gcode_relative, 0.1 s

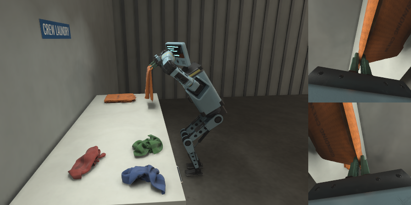R 484 -137 1213, 82 5 -57, 57 4 82, 8. L 477 56 1214, 82 3 -58, -57 -3 -82, 8. Base. Camera 499 2075 1489, -2 -96 -29, -100 3 -2

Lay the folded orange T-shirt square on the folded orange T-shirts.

T1 G91 G1 X0.0 Y0.0 Z0.0 A0.0 B0.0 C0.0 S0.0
T2 G91 G1 X0.0 Y0.0 Z0.0 A0.0 B0.0 C0.0 S0.3
M100 (base) 9.0 -17.3 -0.1
